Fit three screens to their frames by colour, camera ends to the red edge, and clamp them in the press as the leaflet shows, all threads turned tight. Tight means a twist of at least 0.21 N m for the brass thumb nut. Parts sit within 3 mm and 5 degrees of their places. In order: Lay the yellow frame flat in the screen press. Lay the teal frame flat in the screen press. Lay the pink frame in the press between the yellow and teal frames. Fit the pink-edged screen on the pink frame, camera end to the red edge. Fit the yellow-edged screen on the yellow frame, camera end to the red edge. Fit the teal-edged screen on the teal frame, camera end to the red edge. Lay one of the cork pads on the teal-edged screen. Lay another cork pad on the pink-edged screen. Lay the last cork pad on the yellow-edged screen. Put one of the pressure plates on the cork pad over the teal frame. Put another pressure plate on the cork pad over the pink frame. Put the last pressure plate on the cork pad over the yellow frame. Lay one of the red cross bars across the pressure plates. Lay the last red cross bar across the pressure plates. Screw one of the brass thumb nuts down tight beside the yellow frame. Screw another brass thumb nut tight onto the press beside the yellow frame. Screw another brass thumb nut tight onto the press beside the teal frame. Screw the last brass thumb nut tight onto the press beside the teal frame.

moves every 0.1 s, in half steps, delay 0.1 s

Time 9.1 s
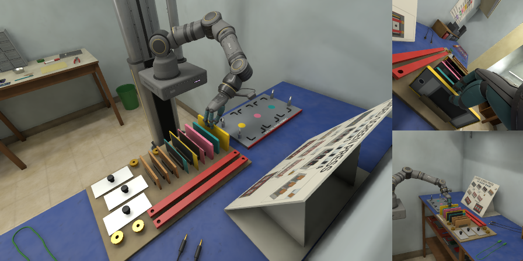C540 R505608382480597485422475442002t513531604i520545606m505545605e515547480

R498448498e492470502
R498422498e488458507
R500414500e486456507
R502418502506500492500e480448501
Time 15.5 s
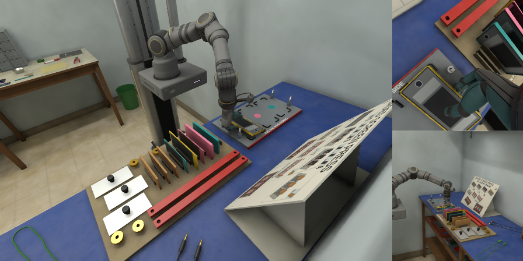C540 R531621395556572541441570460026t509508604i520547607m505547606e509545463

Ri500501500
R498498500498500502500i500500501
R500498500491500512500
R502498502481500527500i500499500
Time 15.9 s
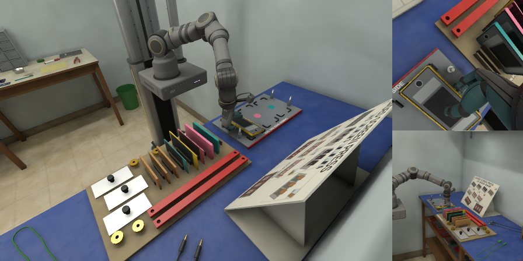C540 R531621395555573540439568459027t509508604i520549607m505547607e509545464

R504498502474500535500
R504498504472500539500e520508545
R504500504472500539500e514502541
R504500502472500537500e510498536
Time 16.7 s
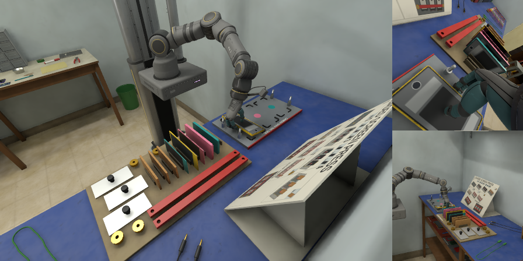C540 R530622395525596512422527444027t509508604i520549607m505547606e515547478

R488498493i500499500
R490498494i500500499
R494500496i501500500
Ri500501500
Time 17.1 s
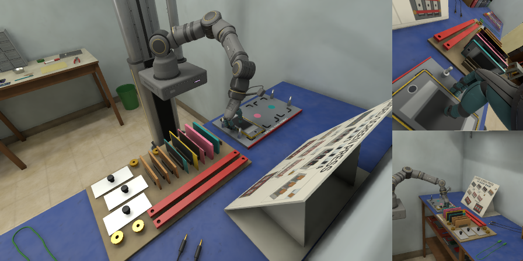C540 R529621394526596509422526443027t509508604i520548607m505547606e515547479

hold
Rt500498500
hold
Rt500498500
Rt500498500
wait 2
R496474496t504511500i500505498m500507499
R492448494t504517500
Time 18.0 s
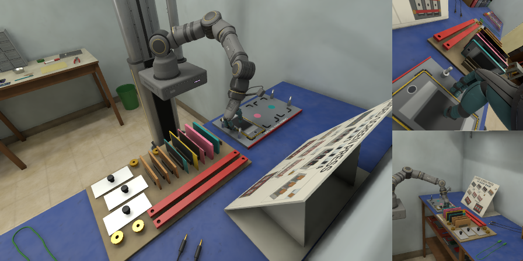C540 R529622394525596509422526443030t509506604i520549607m505547606e515546479

R486416491500500502500t503517500i500504499
R479402487496500506500t502503500i500501500m500501500
R469412483491500518500t501503499i500497499m500497499
R461436480485500529500t500502500i500500499m500500499
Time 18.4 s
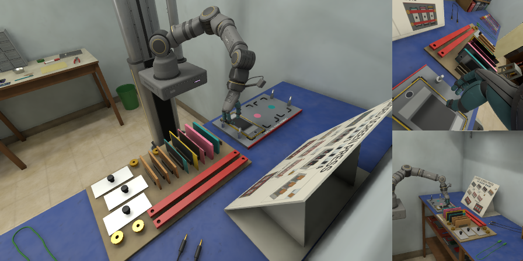C540 R526608393524597508421524443020t513520605i520553605m505553605e513541480

R455460480482498537500t500508499i500499499m500499499
R453472478480498539500t501512498i499497500m500497499e509520514
R451478480480498539500t501514496i499495499m500495498e507514512
R451480476480498537500e504510506
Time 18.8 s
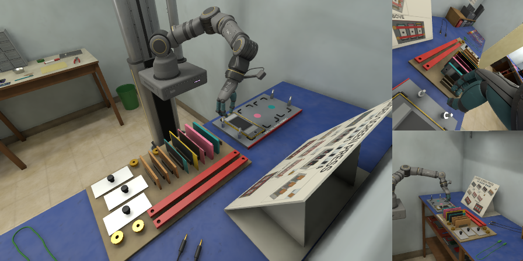C540 R518600389503600497419501441009t513528603i519550605m505550604e514544483

R443490469482498535500t499495502i501504501m500504502e502510498
R432502459483498531500t499491503e501512486
R432516457489500523500m500505502e499510476
R440522461493500512500e497502472
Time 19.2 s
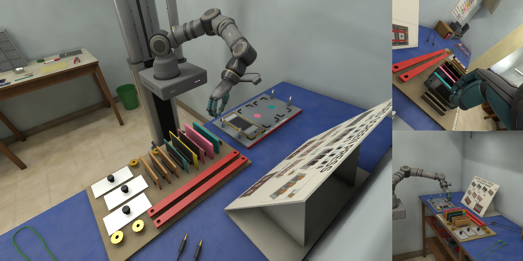C540 R507599383483598487422478441012t513528604i520552605m505552605e515545481

R459522472i500501500m500501500e495496474
R471514479e493492480
R483510489
R490504492
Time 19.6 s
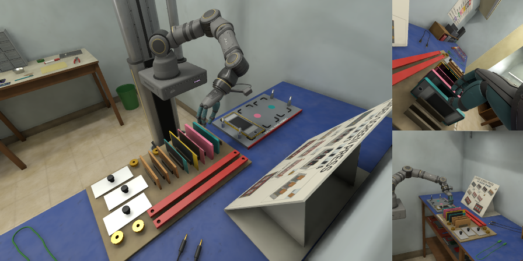C540 R500602378479597485423474442015t513526604i520553605m505553605e514544477

R496502496
hold
hold
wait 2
R500518500
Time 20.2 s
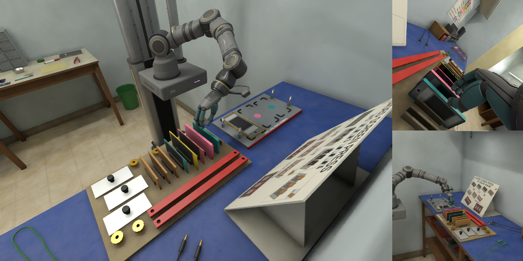C540 R499603377479597484423474442015t513525604i520553605m505553605e513545477

R500536500
R500548500
R498544498e502514490
R498530498
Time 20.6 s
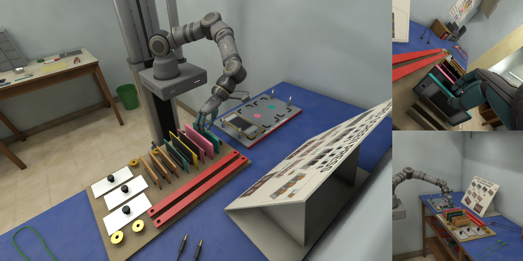C540 R499609377479597484423474442015t513525604i520553605m505553605e514548476

hold
hold
hold
Rt500502500i500498500m500497500
Rt500505500i500495500m500495500
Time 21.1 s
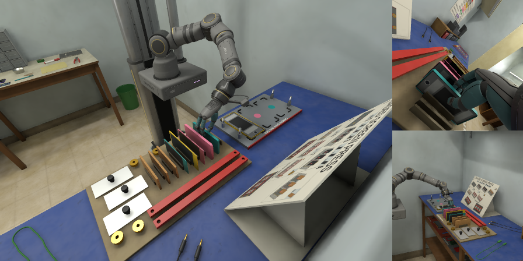C540 R499611377479597484423474442015t513526604i520553605m505553605e514548475

Rm500495500
Rt500504500i500495500m500495500
Rt500504500i500495500m500495500
Rt500504500i500495500m500494500
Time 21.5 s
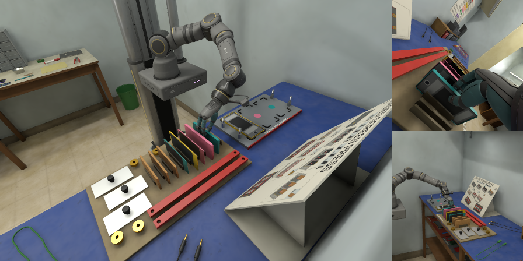C540 R499611377479597484423474442005t513530605i520548606m505547606e514548475

Rt500499500m500500499
Rt500505498i499498499m500497498
Rt501511496i498496498m499496497
Rt502516494i498495497m499494497
Rt501514495m499494497
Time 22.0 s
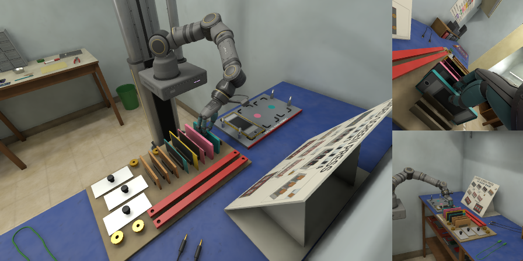C540 R499611377479597484423474442003t513531604i520546605m505546605e514548475

Ri499494498m500493497
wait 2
R500474500
R500448500
R500422500
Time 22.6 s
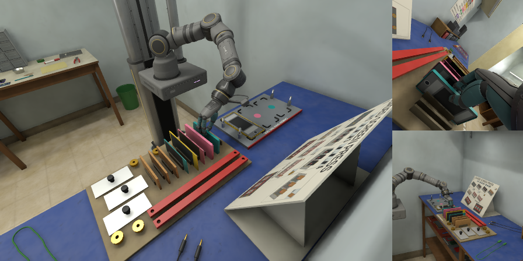C540 R499609377479597484423474442002t513531604i520546605m506546605e514546476

R500414502502500498500
R514420509508500492500
R533434521513500481500
R554460536521500473500
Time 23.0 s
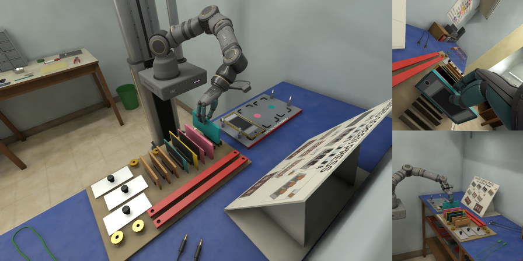C540 R500595378482597487422478441002t513531604i520546605m506546605e511538477

R566484543525500467500
R572502549528500465500
R574508549528502463500
R574508551530502463500e475464489
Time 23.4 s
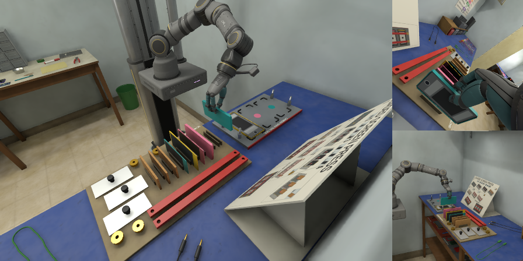C540 R513593387501600501420501440002t513531604i520546605m506546605e508531478

R574508551530500461500
R574508549528500461500
R574510549528500461500
R574510549528500463500
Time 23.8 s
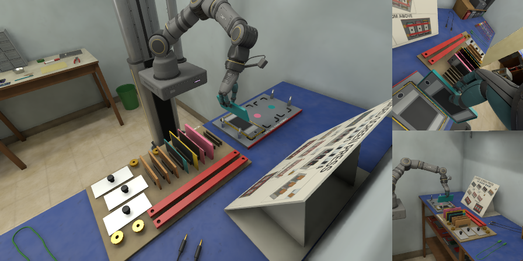C540 R527595396524595518424530443002t513531604i520546605m506546605e504526476

R574510549530500463500e494496490
R574510551530500461500e500502494
R574510549528500461500e504508496
R574510551528500461500e506510496
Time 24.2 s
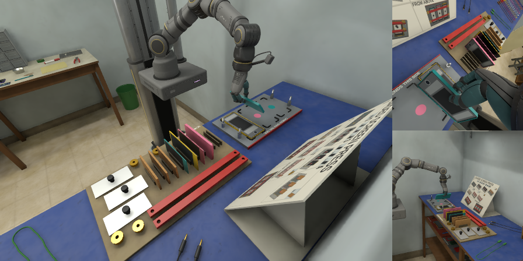C540 R541596406544583534433555450002t513531604i520546605m506546605e504526475

R574512549528500463500e510516498
R574512551530502463500e514520499
R576516549528500463500e516524497
R576530551526500465500e520532501
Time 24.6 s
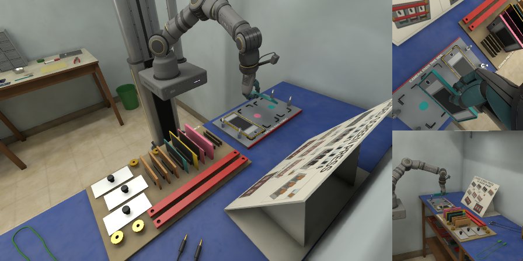C540 R555598415561564546448576462002t513531604i520546605m506546605e506529474

R574548549521500469500e526544505
R560562541515502479500e531552511
R545566530
R529556519
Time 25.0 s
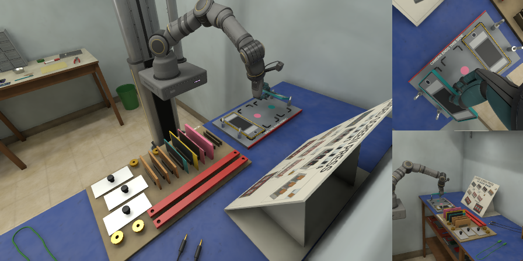C540 R568605424570548553462588472002t513531604i520546605m506546605e510537475

R517540511500500498500
R508524506
R502512504
R500506500
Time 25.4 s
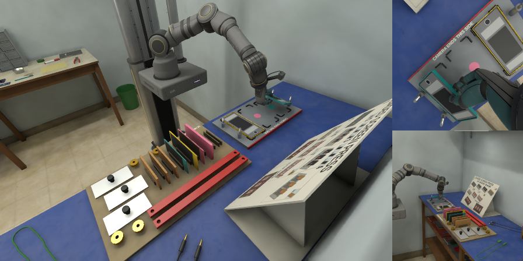C540 R571612426571547553463588472002t513531604i520546605m506546605e512540476

hold
hold
hold
hold
R500514498
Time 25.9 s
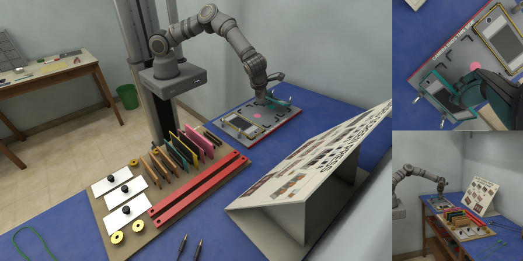C540 R571613426571547553462588472002t513531604i520546605m506546605e512540476

R500526498t502513496
R500532498
R498526498498500502500
R498518500
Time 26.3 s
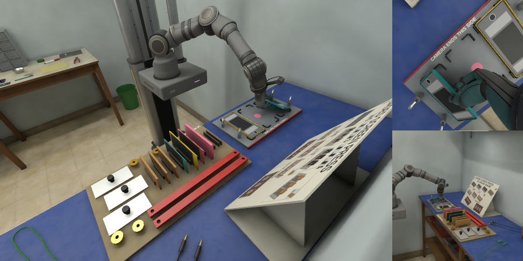C540 R571618426571547553462588472002t513531605i520546605m506545605e512543475

R500510500494500506500
R502504500491500512500
R502502500485500521500
R502500502479500527500
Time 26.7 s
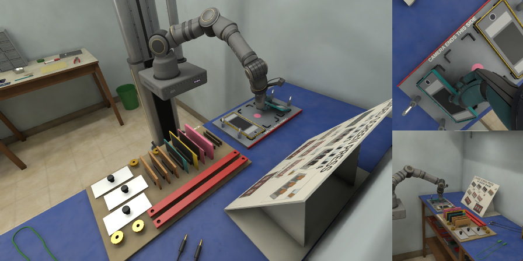C540 R571619426567554550456584468002t513531605i520546605m506546605e513544477

R502500502477500529500
R502500502479500527500
R500502500485500521500
hold
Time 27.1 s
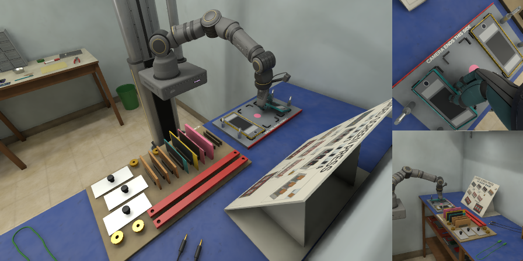C540 R571620426557570543444572458002t513532604i520547606m506547606e515547481

hold
R500500500498500502500
hold
hold
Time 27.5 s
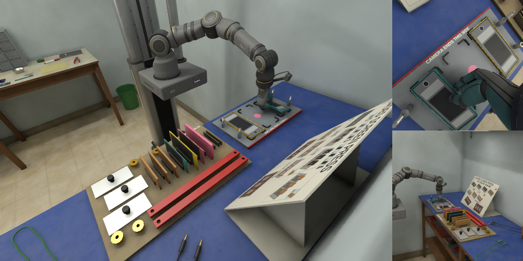C540 R571620426556572542443570457003t513532604i520547606m506547606e515547482

Rt500496500i500499500m500499500
Rt500493501i500499500m500499500
Rt499488502i500499500m500499500
Rt500488501
Rt499488501
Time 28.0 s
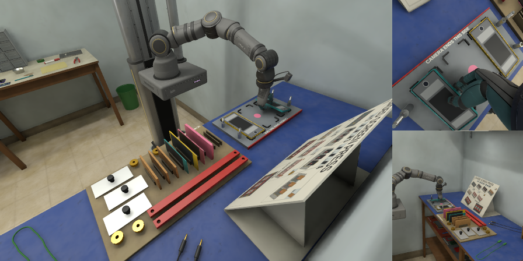C540 R571620426556572541442569457011t513524606i520547606m506547606e515547482

Rt499490500
Rt498491500
Rt498492499
Rt498492499
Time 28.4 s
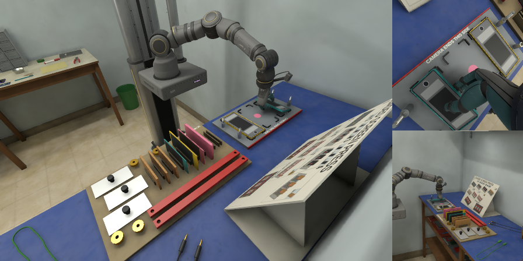C540 R571620426556572541442569457022t511512606i520547606m506547606e515547482

Rt499493499
Rt499495499
hold
hold
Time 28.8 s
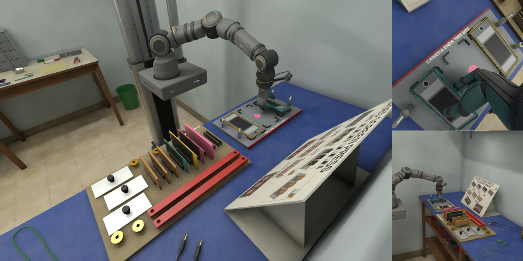C540 R571620426556572541442569457030t510504605i520547606m506547606e515547482

R500500500491500512500t500500499
R500500500481500527500t500501500
R502500502474500537500t500501500e506526510
R502500502472500539500
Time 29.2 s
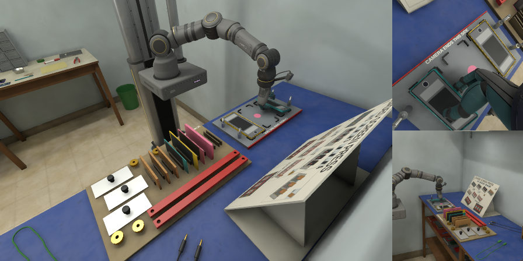C540 R571621426548580536436561452030t510504604i520547606m506546606e516550483

R504502504472500537500e506526492
R502502502472500537500m500501500
R500500500473502529500e500522494
R496498498477502519500
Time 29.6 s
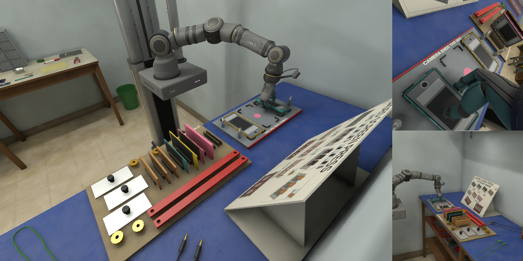C540 R571621426528593522425536444030t510505604i520547606m506546606e517555482

R492498496484500507500
R490498494490500500500
R490500494
R492500494498500500500
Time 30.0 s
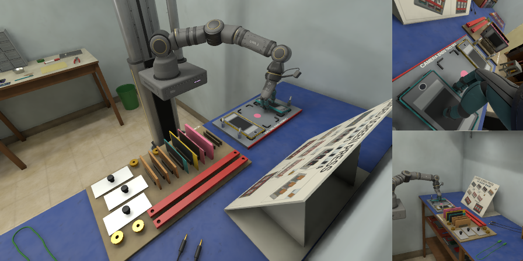C540 R570622425524596512423526442030t510505604i520547606m506547606e517555485

R494500496
hold
R498498498
hold
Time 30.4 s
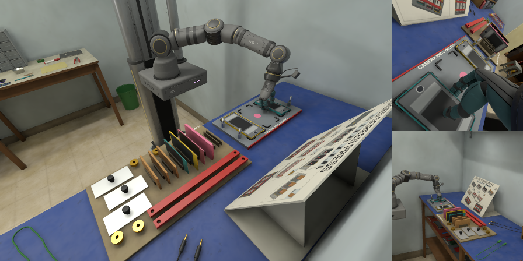C540 R569622424523597512423526441030t510505604i520547606m506547606e517555485

hold
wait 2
R496474496t503509500i500506499m499506499
R490446492t503514500
R479414485t503516500e490448506
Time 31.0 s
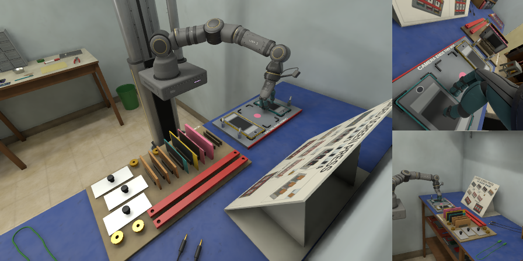C540 R569618424523597512423526441027t511511604i520550605m506551606e517553486

R467400477498500504500t501507500e486442507
R442416461494500510500t501504499i499499499m500498499
R418444446491500516500t500503500i500501500m500501500
R401470434487500521500t500505500m500501500
